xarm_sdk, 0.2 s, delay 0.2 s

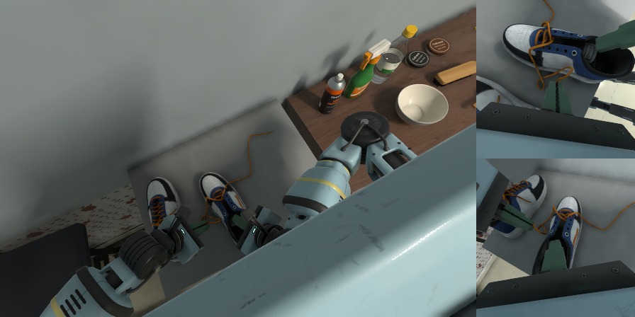R 387 -8 116, 64 28 -72, 40 -92 0, 0. L 436 84 85, 4 -46 -89, -99 -10 1, 3. Base. Camera 307 -37 744, 33 -11 -94, -59 -80 -11
right.set_servo_cartesian([387.2, -8.0, 116.3, 179.9, -44.0, 23.5])
right.set_gripper_position(0)
left.set_servo_cartesian([436.2, 83.7, 85.4, 179.2, -27.6, -83.9])
left.set_gripper_position(24)
base.move(0.0, 0.0, 0.0)

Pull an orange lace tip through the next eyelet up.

right.set_servo_cartesian([387.6, -8.1, 116.2, 179.9, -44.0, 23.5])
left.set_servo_cartesian([436.1, 83.6, 85.3, 179.4, -27.8, -84.2])
left.set_gripper_position(47)
base.move(0.1, 0.0, 0.0)
